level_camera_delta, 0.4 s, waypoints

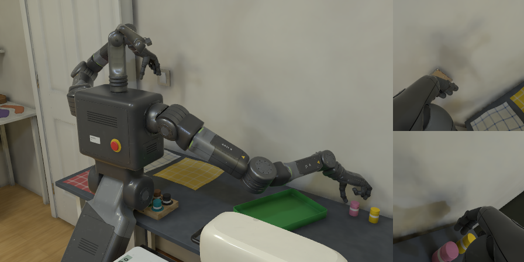R 607 757 1305, 24 97 1, 97 -24 3, 54, tips 15 12 124, 24 81 125, 6 82 125, -10 41 66, -22 39 60. L -218 386 1797, 0 100 0, -62 0 -78, 96, tips 15 12 123, 21 -106 124, 4 -106 125, -13 -107 122, -28 -104 102. Base. Camera 831, 0 35 94, 100 0 0

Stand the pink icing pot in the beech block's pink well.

R500524499500500500491t500503500i500497500m500495500r500500500l501501500 L500500500 B500500500
